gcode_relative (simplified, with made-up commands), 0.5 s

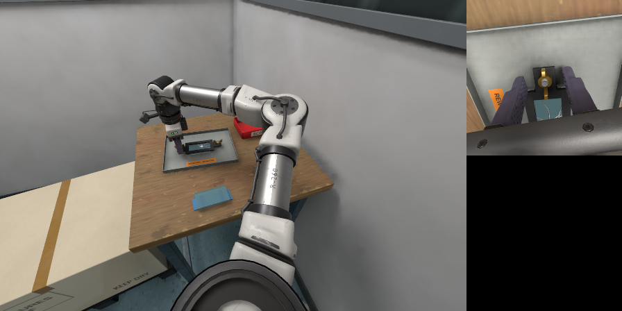R 740 247 31, 0 0 -100, 92 40 0, 44. Base. Head 4 45. Camera 251 6 487, 70 5 -71, 7 -100 0

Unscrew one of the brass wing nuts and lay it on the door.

G91 G1 X0.2 Y0.1 Z-0.1 A0.0 B0.0 C0.0 S0.0
